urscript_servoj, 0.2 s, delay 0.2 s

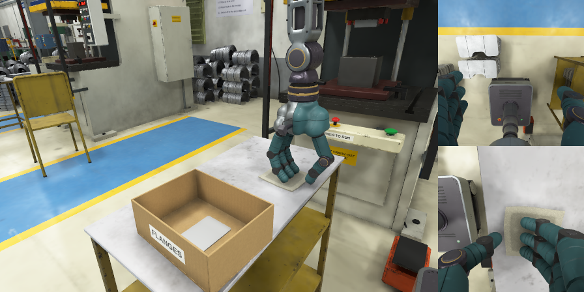R joints 82 43 -2 121 12 -1 -3, 92 -639 752, 1 5 -100, -4 -100 -5, 39, tips 0 -35 231, 37 33 234, 0 33 234, -37 33 234. L joints -38 50 -28 101 4 38 105, 653 -5 1031, 0 0 -100, 0 -100 0, 202, tips 0 120 232, 37 -117 234, 0 -117 234, -37 -117 234. Torso joints 222. Camera 813 -346 1169, -70 -60 -39, -64 77 -4
servoj([1.4298, 0.7471, -0.0351, 2.1113, 0.2086, -0.0206, -0.0560]) # right
rq_move(206) # right
set_thumb([0.000, -0.035, 0.231]) # right
set_index([0.037, 0.033, 0.234]) # right
set_middle([0.000, 0.033, 0.234]) # right
set_ring([-0.037, 0.033, 0.234]) # right
servoj([-0.6634, 0.8805, -0.4942, 1.7661, 0.0679, 0.6714, 1.8268]) # left
rq_move(0) # left
set_thumb([0.000, 0.120, 0.232]) # left
set_index([0.037, -0.117, 0.234]) # left
set_middle([0.000, -0.117, 0.234]) # left
set_ring([-0.037, -0.117, 0.234]) # left
set_torso([0.222])

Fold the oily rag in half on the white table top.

servoj([1.4356, 0.7529, -0.0261, 2.1607, 0.1877, -0.0613, -0.0741]) # right
rq_move(202) # right
set_index([0.037, 0.034, 0.235]) # right
set_middle([0.000, 0.034, 0.235]) # right
set_ring([-0.037, 0.034, 0.235]) # right
